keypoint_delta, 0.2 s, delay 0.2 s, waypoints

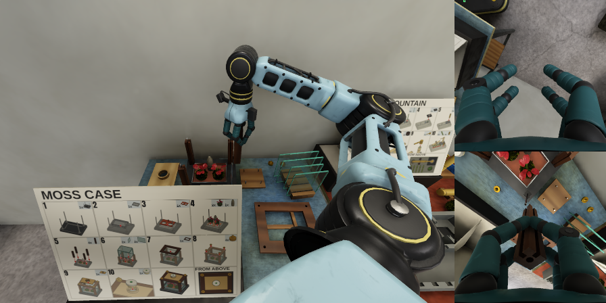R 36 345 414, 0 100 -1, 71 0 70, 0, tips 19 -6 129, 19 5 130, -19 5 130, -19 -5 130. L -551 402 -23, 0 100 0, -84 0 -55, 36, tips 19 26 131, 19 -26 131, -19 -26 131, -19 26 131. Base. Head -39 44. Camera 654, 0 70 72, 100 0 0

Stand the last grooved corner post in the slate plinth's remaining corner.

R488503500t499514492i501477486m501475484r501525484 L500500500t500500500i500500500m500500500r500500500 B500500500
